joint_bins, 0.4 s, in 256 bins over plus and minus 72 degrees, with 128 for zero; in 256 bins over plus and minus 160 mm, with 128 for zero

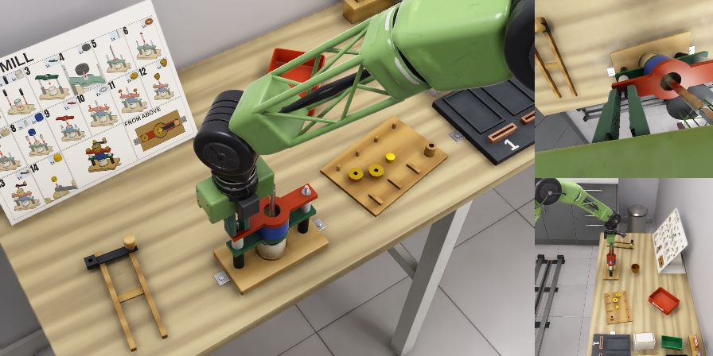R joints -11 46 90 0 44 39, 927 173 128, 0 0 -100, -46 -89 0, 14. Torso joints 664. Base. Camera 576 704 1099, 30 -53 -79, -87 -50 1

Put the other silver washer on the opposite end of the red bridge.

128 128 128 128 128 128 71 128 128 128 128
